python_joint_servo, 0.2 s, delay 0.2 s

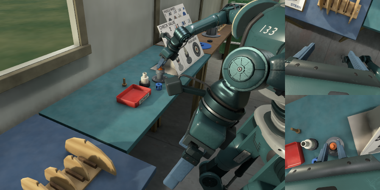R joints 28 88 -45 125 -133 67 75, 415 -427 89, 46 -25 -85, -47 -88 0, 27. L joints 27 118 -24 141 -87 57 28, 334 353 221, 41 2 -91, -24 -96 -13, 110. Torso joints 427. Base. Camera 363 655 538, 12 -85 -51, -99 -14 -1
right.servo_j([0.494, 1.527, -0.784, 2.178, -2.315, 1.171, 1.312])
right.gripper.move(0.027)
left.servo_j([0.479, 2.061, -0.422, 2.467, -1.521, 0.987, 0.488])
left.gripper.move(0.110)
torso.move(0.427)
base.move(0.000, 0.000, 0.000)

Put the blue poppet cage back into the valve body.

right.servo_j([0.591, 1.531, -0.687, 2.237, -2.164, 1.316, 1.225])
left.servo_j([0.477, 2.060, -0.421, 2.467, -1.522, 0.988, 0.489])
